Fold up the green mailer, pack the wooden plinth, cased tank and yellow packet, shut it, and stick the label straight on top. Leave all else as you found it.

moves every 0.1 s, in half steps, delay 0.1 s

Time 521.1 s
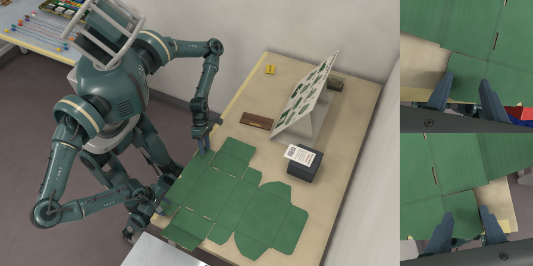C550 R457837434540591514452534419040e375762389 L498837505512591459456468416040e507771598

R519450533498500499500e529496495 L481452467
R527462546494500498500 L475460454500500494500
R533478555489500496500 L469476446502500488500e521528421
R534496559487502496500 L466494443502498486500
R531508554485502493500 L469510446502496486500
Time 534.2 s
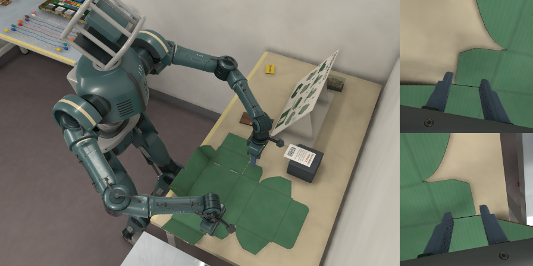C550 R504834409504599510451510414041e429763401 L551834487494600492449490414041e520763555

R509536505 L498536493
R507518511 L493518489
R510506516499500497500 L492506487499500497500
R508500513492500485500 L492502487492500487500
R505498506486500472500 L495500490483498476500e508494549
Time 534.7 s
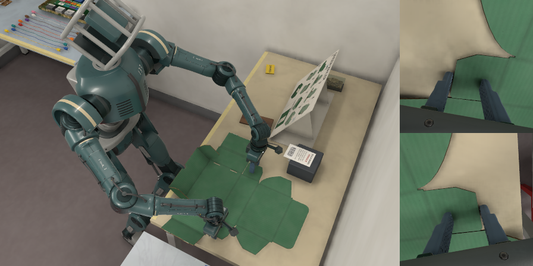C550 R507842411504600509452510413042e432767405 L551842485495600492450491414041e518767552

R503496505483502467500 L494498492476496469497
R504494508485506468500e454496473 L494496492477494472500
R504490508493508477500 L494490492483494482500
R504482508500506485500 L494484492488494492500
R505472510502504492500 L495472490
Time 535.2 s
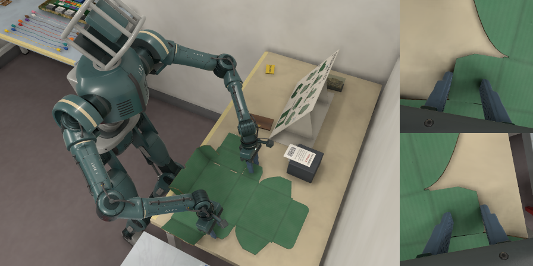C550 R507841411527596495450509414042e422767398 L551841485519596480452491413042e519766563

R508460515 L492462487
R512454521 L488454479
R513456525 L484456476
R512470521 L486468479
R508486513
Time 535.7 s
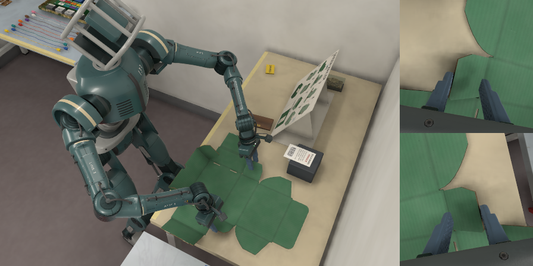C550 R509831414530595494449511415042e422763396 L549831481521595478453490412040e521762564

R497508495508500496500 L503508505492500504500
R488524479513500493503 L512524521487500508504
R479528468520500490500 L519528533481500513500
R479520466526500483500 L520520536474500515500
R483518474529500482500e448512486 L516518528470500516500
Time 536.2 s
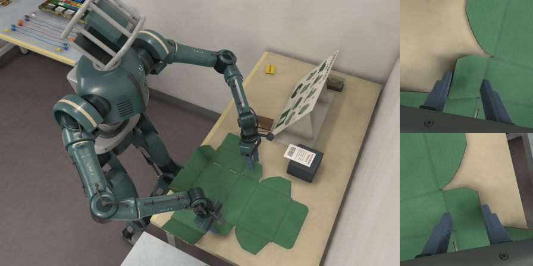C550 R506834410535594505450523417045e413766394 L551834486514594468454478414044e519765573

R493518487526500483500 L508518513472500514500
R499512496516500488500 L503514503482500509500
hold
hold
hold
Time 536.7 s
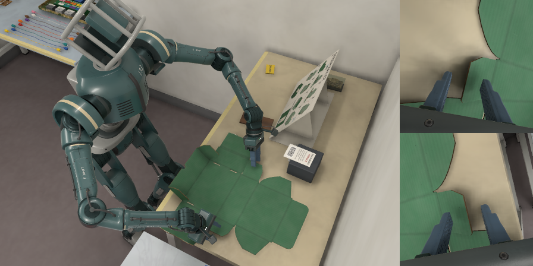C550 R505837407544588519453541422045e408768393 L553838488507588453457460419044e517769578

hold
hold
R510502516508500496500 L489500482492500506500
R518502531516500490500 L479502466484500510500
R520498536 L476498463487500507500e500506487
R518490531 L481490469
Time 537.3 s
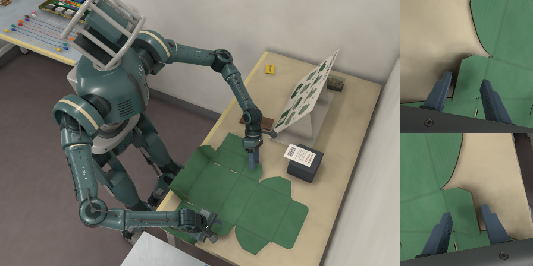C550 R507838411548584525455547425045e409770394 L550838484504585447459453422044e516770577

R516482528497500503500 L484480472503500497500
R516476530492500506500 L482478471510500495500
R518468529487500508500 L482468469515500492500
R518466531484498510495 L482464469517500493495
R519468531487496515500 L482468469520504496500
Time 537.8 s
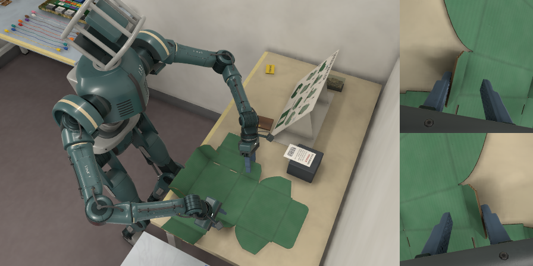C550 R511832419544588519453540422044e414768395 L546832476507588453457461419044e518767571

R519478531490492520500 L482480469521508500500
R524492537493492521500 L479492462520508504500
R526506544498494518500 L472506456518506508500
R526520544503496518500 L472520456515504511500
R523528539503496516500 L475528459513504511500
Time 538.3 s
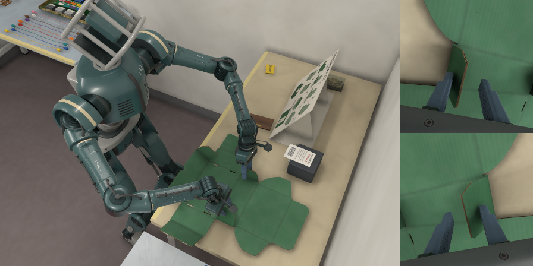C550 R517829429528595515452527417040e428764401 L540829466502595469453474416040e520764556

R519534533501496517500e551504544 L481534469513504511500
R515536526501496517500 L485536474514504509500
R512532516501496517500 L490534484516504509500
R508526509500496519500 L495528490516504509500
R503514503498498518500 L499516496517502507500
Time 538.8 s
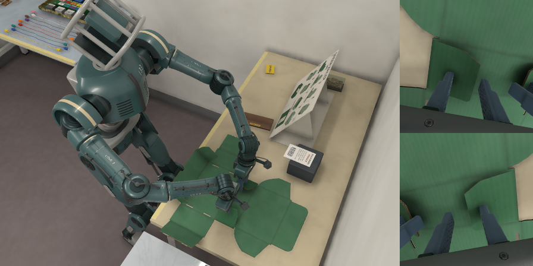C550 R521837435512598517451521415040e441766413 L536837459492598482453480414039e515767538

R500502500498498518500 L500504500515502507500
R496482492501498517500 L504480508514502509500
R492464485501498517500 L510462516516502509500
R486454472500498519500 L517454526517502507500
R479458462498498518494 L522460536518502508494
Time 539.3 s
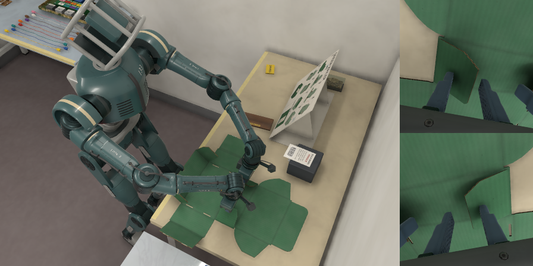C550 R520832433493598517451511414040e450762421 L538832462483598497452489413039e512763528

R478470445491500516500 L530474551521502507500
R480486431485500514492 L532490556522502503489
R484506445489500509500 L527512546517500499500
R489518469495500503500 L516522528
R493518487 L507518513
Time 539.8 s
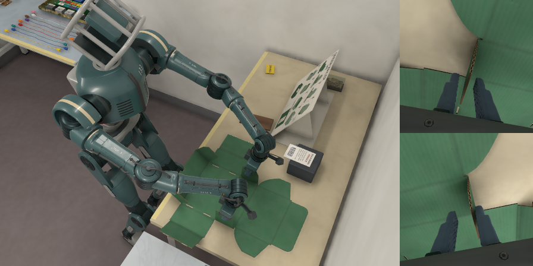C550 R515829420484598509450500413028e451759422 L544830473480597511452500412023e512761526

hold
hold
hold
L495500488500500500484
L490500478500500500476
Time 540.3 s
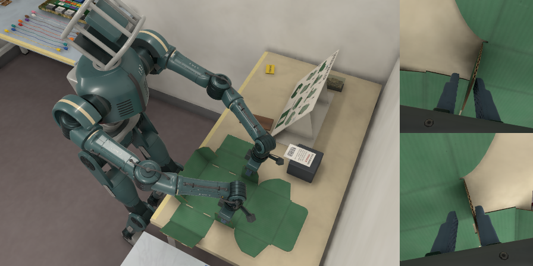C550 R515831419484598509450500413028e451760422 L544832474480597512452500412023e512762527

L491500481
hold
L500500500
R498500499 L500500500499500497500
R491496495501500503500 L497496501493500489500e529492541
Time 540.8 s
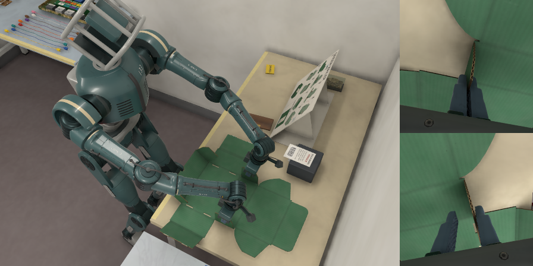C550 R515831419484598509450500413028e451760422 L543832471480597512452500412002e510761523

R485492489503500505500 L493494502488500479500
R484488491504500508500 L489494507485500474500
R485488501506500508500 L487492508482500471500
R485490508505500510500 L485492508481500469500
R484490510505500510500 L485494508479500466500
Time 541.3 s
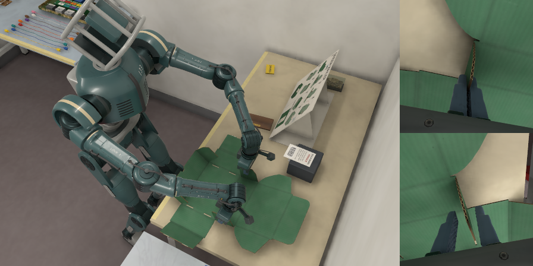C550 R511829418479597512450500413028e450760420 L541830472501600501452501412002e518760539

R484490510505500510500 L485496508481502467500
R482492509506500508500 L485498508481502467500
R482494511506500508494 L485498508481500467500e507496544
R482496511505500510500 L485500508481500469500e504500535
R484498512505500510487 L485500508481500469500e501506530
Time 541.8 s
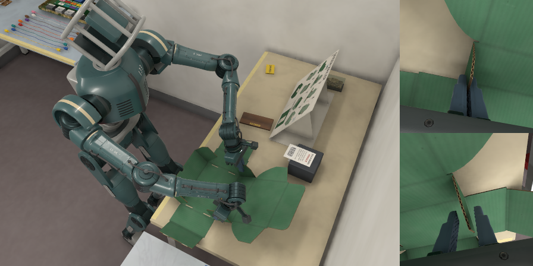C550 R507827421471594517450500413022e450760420 L537829474530594485452502412002e521759553

R486500512506500508500 L485502508481500467500
R488500511504500508500 L487502507483500474500
L493504502492502487500
R497500501
hold
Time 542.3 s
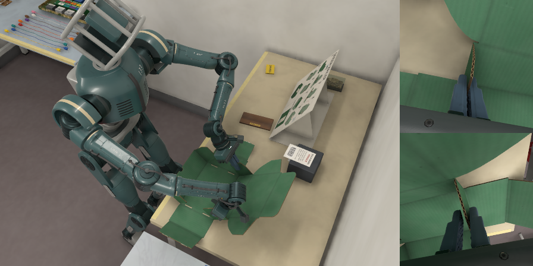C550 R504826423465592520450500413012e450760421 L534829476549583474452501412002e521761559

R500500500500500500489
R502500501
L502504501
hold
L502504501500498500514
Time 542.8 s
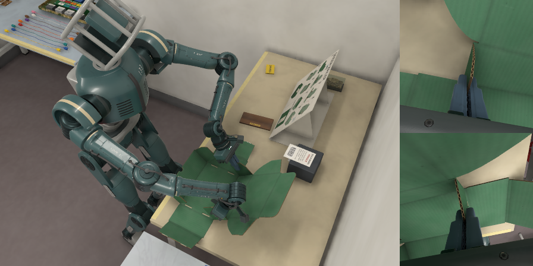C550 R504826423465592520450500413003e450760421 L534829476549584474451501413002e521761559

hold
L502502501501500498500
hold
R499502502496500492500e481494473 L486498512503500503510
R494504506489500482500 L461498532508500513500
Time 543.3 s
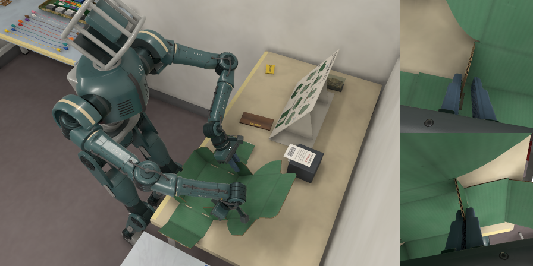C550 R504826423466592519450499413003e450760420 L533830477548584475452502412025e521761560

R487504508485500474500 L439498546511500518505
R484506512484500470500 L429504551510500516500e501496523
R484508512482500469500 L425512550507500511500e498504518
R484512512482500469500 L427518546e495514515
R484514510482500469500 L430526541500500500500e492524512
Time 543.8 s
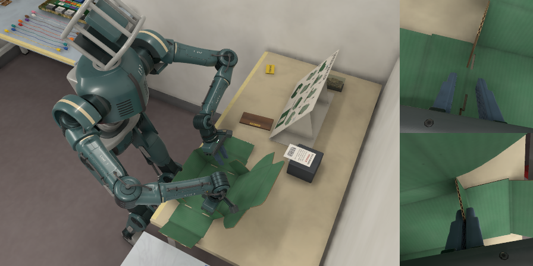C550 R501827425488599506450499413003e437759405 L517831487539590481451502413030e521761565

R482516509482498469500 L444536532499500497500
R482518509484498472500 L462538521499500497500
R484520510484500472500 L482524511
R485522508483500474500
R485526508485498474500
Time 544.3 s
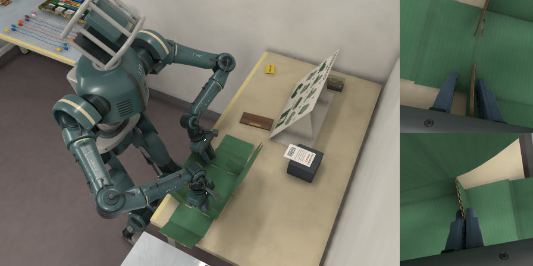C550 R496829428520597488450499414003e422760396 L506838494540589480451502413030e519767567

R487524507486498477500
R492520504
R497516501
hold
R500514500501500503500
hold
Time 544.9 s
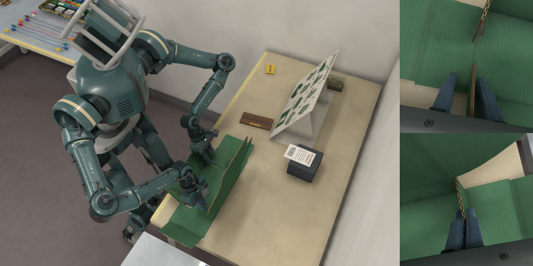C550 R495830429531593482450500413003e419762395 L506838494540589480451502413030e519767567

hold
R498514499500498500500e502500501 L499508496501498503500
R497516501497498495500 L501514492
R497516501496500492500 L510508488501498503500
R497516501495500494500 L521498486
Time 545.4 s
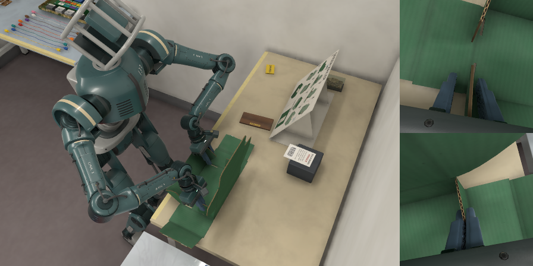C550 R494831429534592480450500413002e418762394 L506839493540590481452502412030e518768566

L533496481499498497500
R500512500500498500500 L536496480497500495500
L536498480496500492500e504490493
L536500480496500492500
L535504482
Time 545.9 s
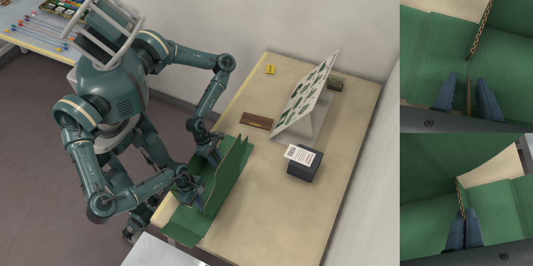C550 R494831429539590478450500413002e417763394 L513837489542589480452502412030e519766564

L535508482499500497500
L535512482499500497500
L530514484499500497494
L521514488
L511510491501500498480
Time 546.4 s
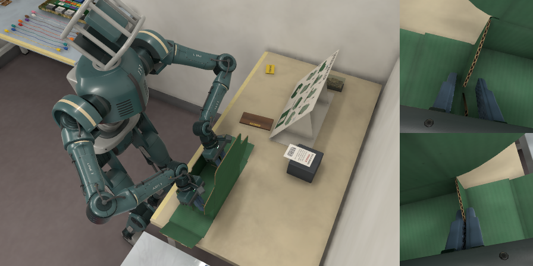C550 R494831429539590478450500413002e417763394 L521838484544587478452502412030e520766562

L505510491
L503510490
hold
hold
hold
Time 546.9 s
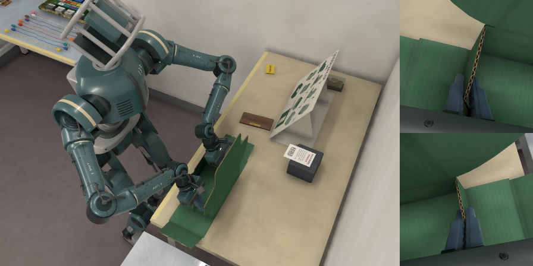C550 R494831429539590478450500413002e417763394 L523839482544587478452502412010e519766561

L500506500498498499490
hold
hold
L500508500501500498500
R500508500501500504524
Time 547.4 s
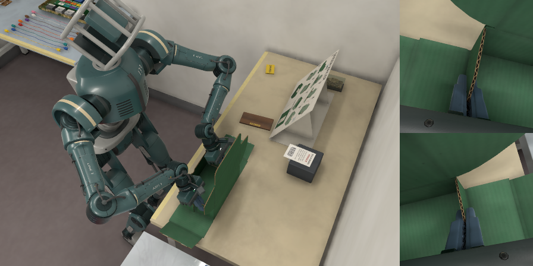C550 R494831429539590478450500413002e417763394 L523839482544587478453502412003e519766561

R496506499
R492486498506500508524
R480454502511498518500
R472434504515498526511
R465434504516498530500
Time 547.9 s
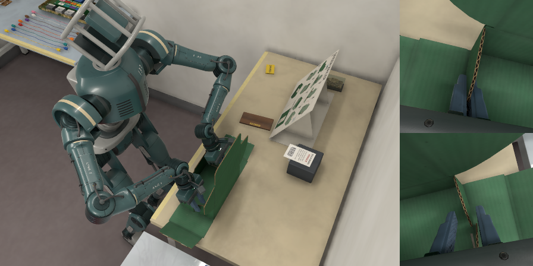C550 R490826430530594483451500413034e416761393 L523839482544587479453502412002e519766561

R464450482516498528507
R462472448515500526500e469470484
R461496425514500521504e454478481
R460510416514500515500
R459522418513500511500
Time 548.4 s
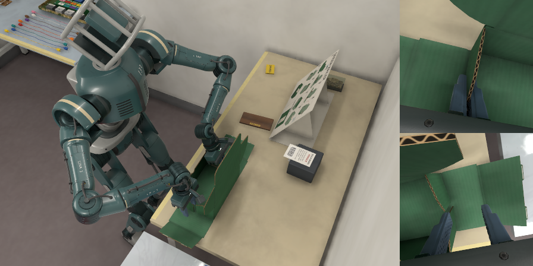C550 R481817419509600496452501413046e410752389 L523839482544587479453502412002e519766560

R460530420515500505500
R461538425516500501500
R462542427517500499500
R473550447520498496500
R491564482521498492500
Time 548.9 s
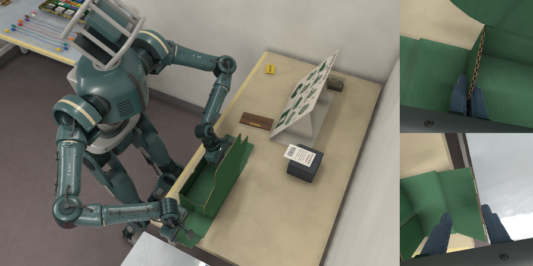C550 R471826399506599511451513414046e395754386 L523839482544587479453502412002e519766561

R507552511520500490488
R518514529513500492500
R519480531508500494477e509492499
R518472531
R514478528500500500482
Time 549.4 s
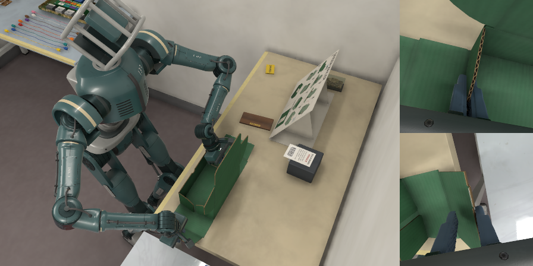C550 R473831403513596525453528416023e394758387 L523839482544587479453502412002e519766561

R512484521
R512488516500500500486
R509492511
R503498503
R499500497
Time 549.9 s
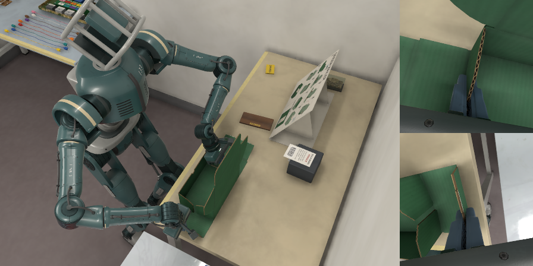C550 R476827408513596525453528416003e396757387 L523839482544587479453502412002e519766560

R502494501492500506500
R506482508477500514500
R509472518467500519500
R514466523466500521500
R517466526467500519500
